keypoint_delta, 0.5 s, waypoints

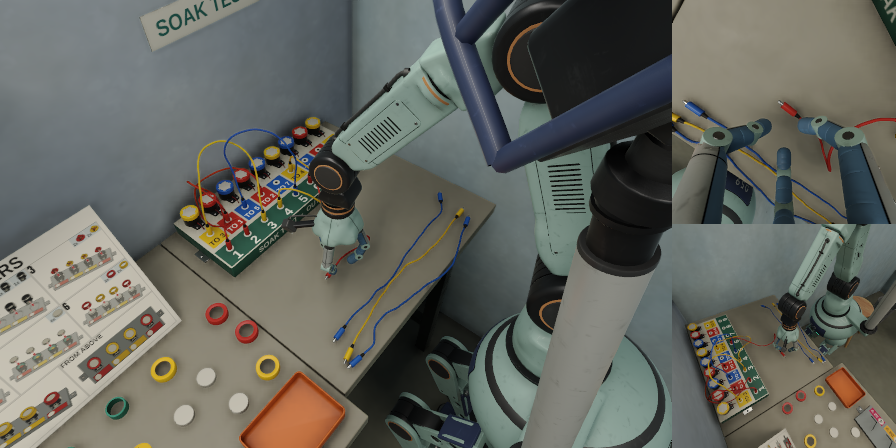R -15 722 525, -2 100 -2, 39 3 92, 36, tips 0 -25 147, 23 13 147, -23 13 147. Base. Camera 781, -2 76 65, 100 3 0

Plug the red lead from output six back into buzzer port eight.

R503500505490500501510500501t500500500i500500500m500500500 B500500500
